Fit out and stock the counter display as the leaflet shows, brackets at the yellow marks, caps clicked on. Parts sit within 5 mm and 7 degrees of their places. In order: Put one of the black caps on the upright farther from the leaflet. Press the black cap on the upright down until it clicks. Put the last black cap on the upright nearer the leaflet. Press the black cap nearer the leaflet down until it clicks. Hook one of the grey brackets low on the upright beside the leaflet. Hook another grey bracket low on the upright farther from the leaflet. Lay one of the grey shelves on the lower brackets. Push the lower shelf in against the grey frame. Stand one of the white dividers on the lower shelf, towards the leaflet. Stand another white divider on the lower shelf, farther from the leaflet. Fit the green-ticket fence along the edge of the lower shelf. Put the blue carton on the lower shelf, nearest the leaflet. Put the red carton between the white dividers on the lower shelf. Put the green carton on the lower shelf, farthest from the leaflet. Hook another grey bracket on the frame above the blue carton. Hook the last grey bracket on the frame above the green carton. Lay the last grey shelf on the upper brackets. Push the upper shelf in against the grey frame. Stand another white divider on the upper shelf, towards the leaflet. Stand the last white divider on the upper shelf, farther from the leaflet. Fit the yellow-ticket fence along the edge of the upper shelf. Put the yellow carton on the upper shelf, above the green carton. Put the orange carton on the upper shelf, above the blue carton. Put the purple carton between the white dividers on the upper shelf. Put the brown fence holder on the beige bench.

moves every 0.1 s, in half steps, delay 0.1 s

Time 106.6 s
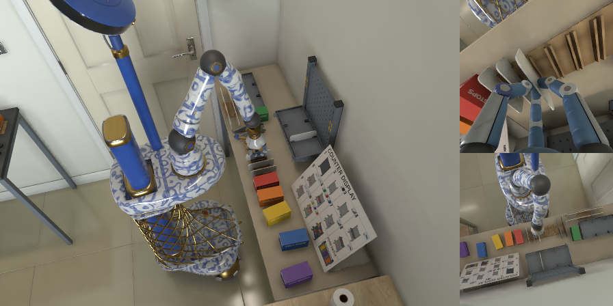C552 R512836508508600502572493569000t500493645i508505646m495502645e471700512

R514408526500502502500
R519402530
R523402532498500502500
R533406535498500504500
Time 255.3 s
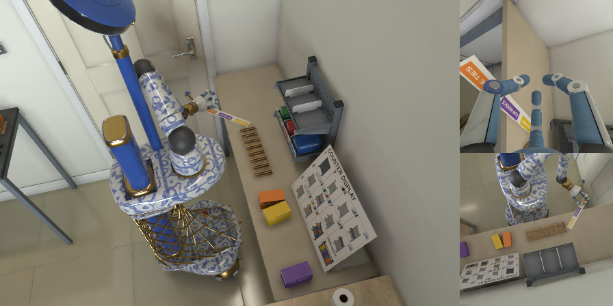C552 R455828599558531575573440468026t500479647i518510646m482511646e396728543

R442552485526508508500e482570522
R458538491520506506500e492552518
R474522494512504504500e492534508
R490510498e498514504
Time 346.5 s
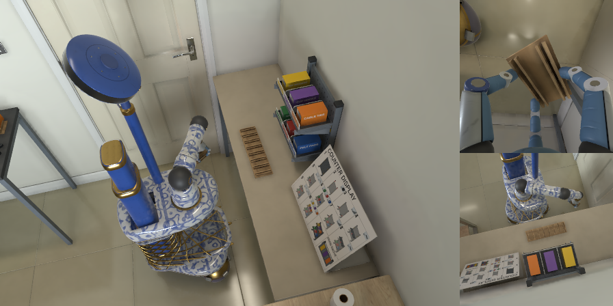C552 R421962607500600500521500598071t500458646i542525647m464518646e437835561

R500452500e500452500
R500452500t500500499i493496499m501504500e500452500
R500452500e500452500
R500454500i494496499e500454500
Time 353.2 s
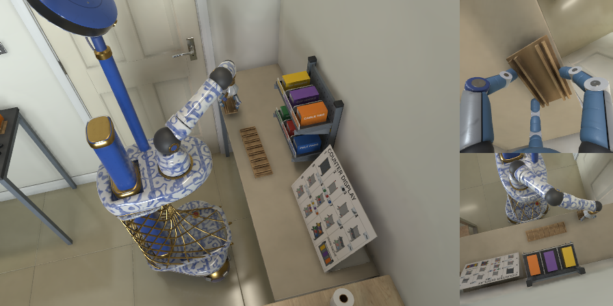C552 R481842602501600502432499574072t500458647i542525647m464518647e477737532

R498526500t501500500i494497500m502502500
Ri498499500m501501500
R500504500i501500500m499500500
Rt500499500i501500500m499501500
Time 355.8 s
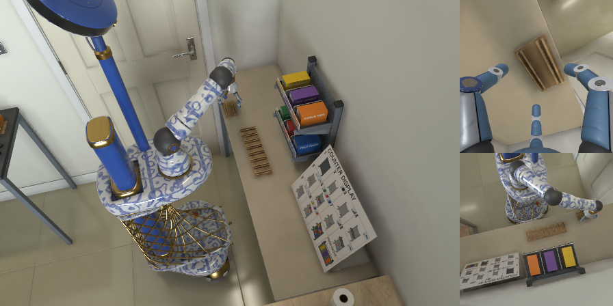C552 R482836602501600502432499573100t500442647i550529647m450529647e477734530

B527504501
B527504501
B520503501
B510502500
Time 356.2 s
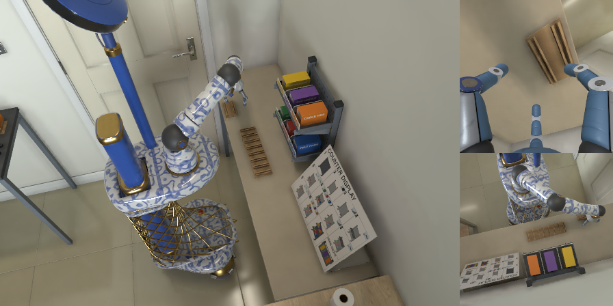C552 R490837607501600502432499573100t500442647i550529647m450529647e486734535

hold
hold
hold
R500500500
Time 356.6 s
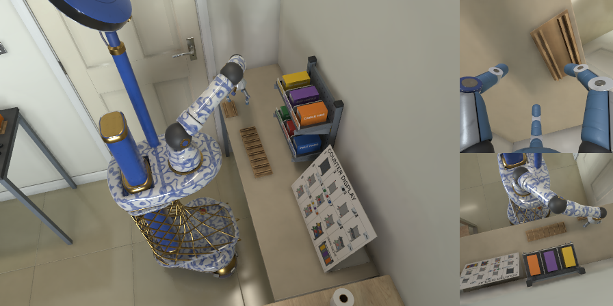C552 R492836608501600502432499573100t500442647i550529647m450529647e488734536

hold
hold
hold
R506484486t500505500i496498500m504498500
R511468468
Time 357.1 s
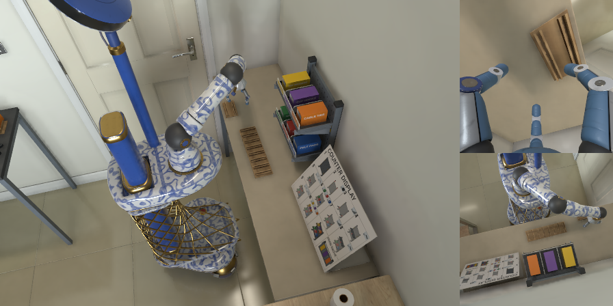C552 R492837608501600502432499573100t500442647i550529647m450529647e488734536

R519448450i496498500m504498500
R525436436t500502500i496498500m504498500
R529426427i496498500m504498500
R531422423t500502500i496498500m503498500
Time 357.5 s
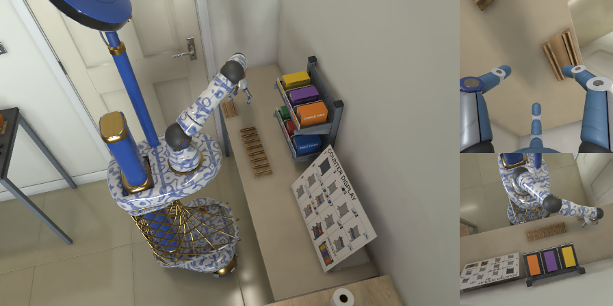C552 R496827598501600503432499573090t500446647i546527647m454527647e489725526

R531420423t500503500
R531422421t500501500i499499500
R531422421t500504500i494497500m506496500
R531422423t500502500i499500500m501500500
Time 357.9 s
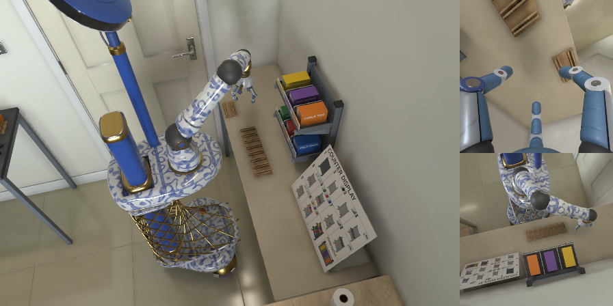C552 R502811582501600503432499573084t500449647i543525647m457525647e487712510

R531422423498500500500t500504500i495497500m505497500e475458428
R531422423t500501500i502501500m498501500
R531422423t500499500
R531420423t500499500
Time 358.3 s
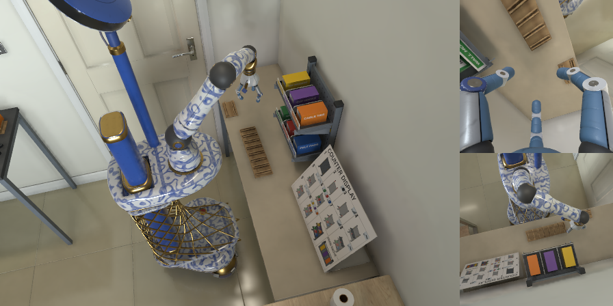C552 R508795566502600503432499573077t500452647i539523647m461523647e481702495

R531422421
R531422421498502500500
R531422421
R531422423498500500500
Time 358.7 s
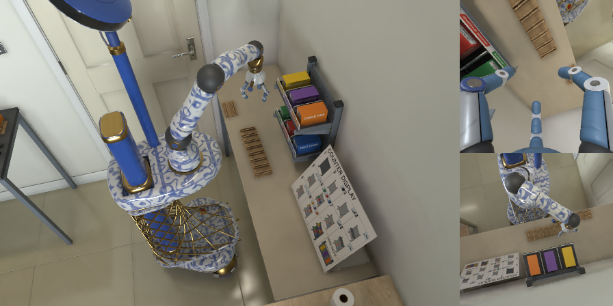C552 R514779550501600502432499574081t500451647i542524647m458524647e471695483

R531422423
R531422423
R533422421498500500500e476492476
R535424425
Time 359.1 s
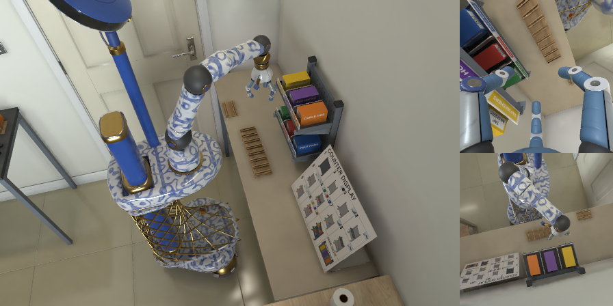C552 R520763534502600502432499574081t500451647i542524647m458524647e461690477

R551430435
R571442451
R594462476
R606484502498502500500
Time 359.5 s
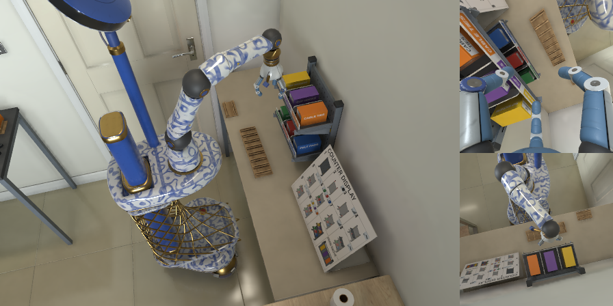C552 R530748521502600502432500574081t500451647i542524647m458524647e464692473

R604504516
R590516520
R564522515498500500500
R540522511
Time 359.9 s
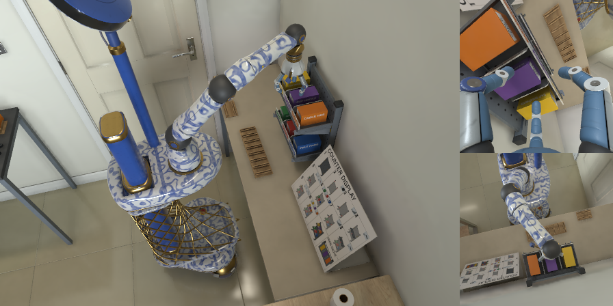C552 R551747522501600501433500574081t500451647i542524647m458524647e484704479

R520514506
hold
R500502502
hold
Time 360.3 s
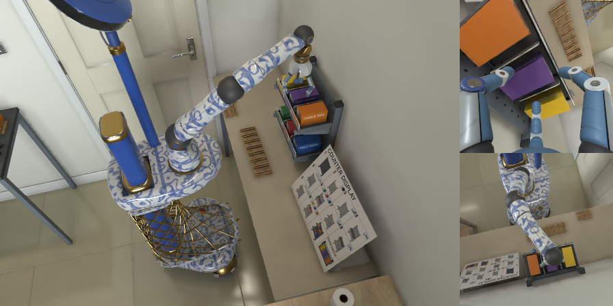C552 R556750524501600501433500574081t500451647i542524647m458524647e489708482

R500502500
R502512500500500498500
R504524500498500498500
R504528500
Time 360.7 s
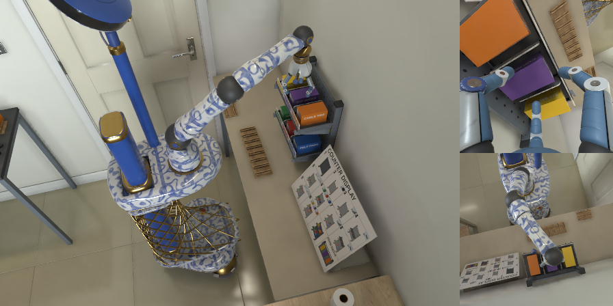C552 R556751524501600500433501574081t500451647i542524647m458524647e489708482

R502528500
R500524500
R500518500t500503500i498499500m502499500
R500510502t500505500i496497500m504498500
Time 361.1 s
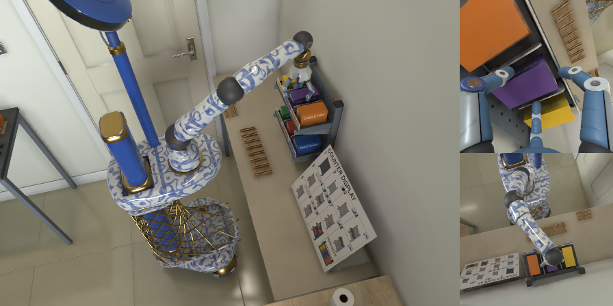C552 R557756524502600499433502574081t500451647i542524647m458524647e489708480

Rt500505500
R498500502i496498500m504498500
Rt500507499i491495498m509495498
Rt500511498i486492497m514492497
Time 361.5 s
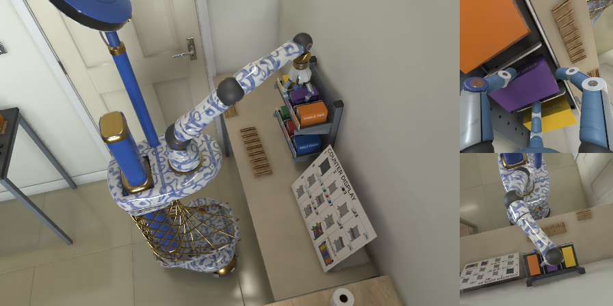C552 R557758524502600499433502574072t500456647i538522647m462522647e489708480

Rt500499500i501501500m499501500
Ri505503501m495502501
R500498500i506504501m495502501
Ri503502500
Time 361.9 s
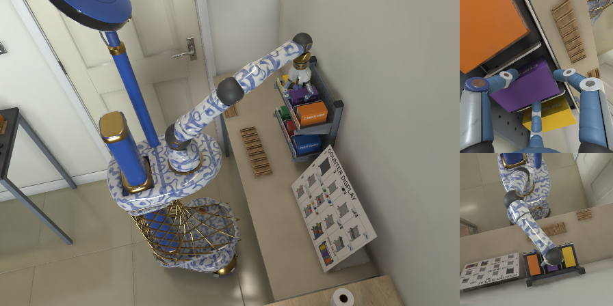C552 R557758524502600500433502574066t500458646i535520646m465521646e489708480

Rt500499500i502501500m498501500
Rt500496500i503502500m496502500
Rm497502500
hold
R500498500
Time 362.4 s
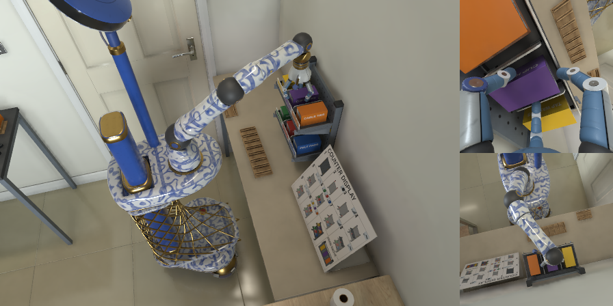C552 R557758524502600500433502574077t500453647i540523647m460523647e489708480

R500484500i501500500
R498466500
R486448496
R470438493t500499500i502501500m498501500e478482496
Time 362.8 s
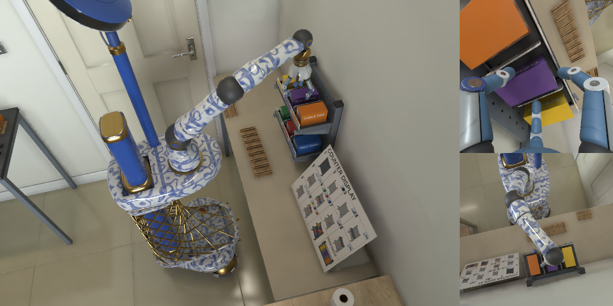C552 R556753524502600500433502574078t500453647i541523646m459523647e489708481

R442436487t500493500i506504500m494504500e454462479
R418444481500500500500t500488500i511506500m489506500e427446467
R404450478t500486500i512507500m488507500e407440468
R400452478e400444478
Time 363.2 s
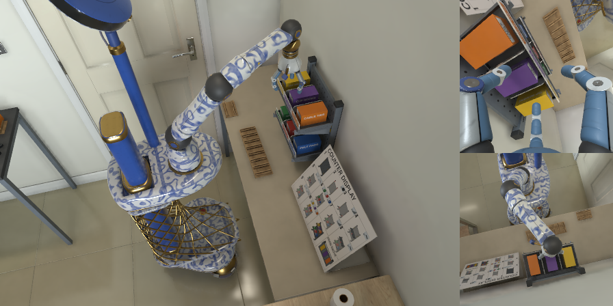C552 R543741521503600500433502574095t500444647i548528647m452528647e479700478

R404454480e398452490
R414458482e402460504
R434470487500500502500e422472511
R454478491
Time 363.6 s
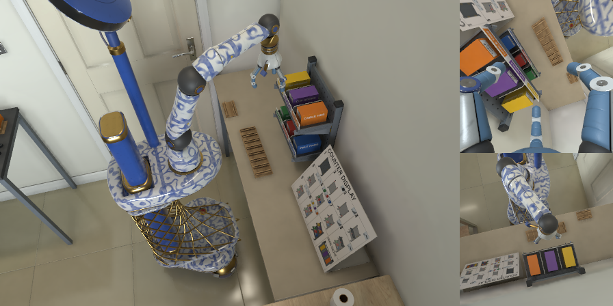C552 R524732517503600500433502574109t500437647i554531647m446531647e458689475

R476488494
hold
hold
hold
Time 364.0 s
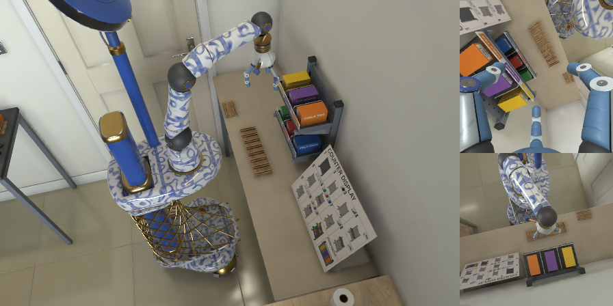C552 R520730517502600500433502574109t500437647i554531647m446531647e450687478

hold
hold
hold
hold
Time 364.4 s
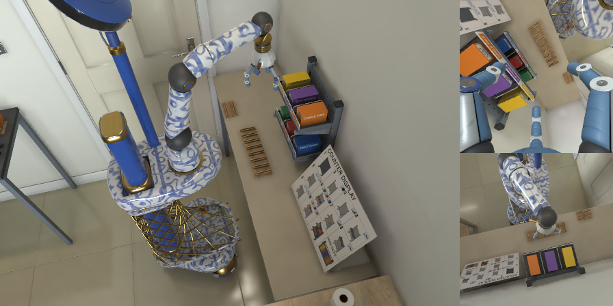C552 R520730517502600500433502574109t500437647i554531647m446531647e450687478

hold
hold
hold
hold
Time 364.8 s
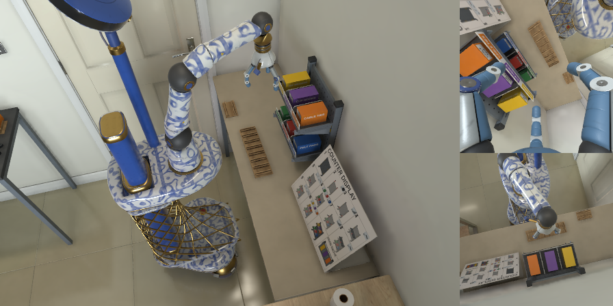C552 R520730517502600500433502574109t500437647i554531647m446531647e450687478

done
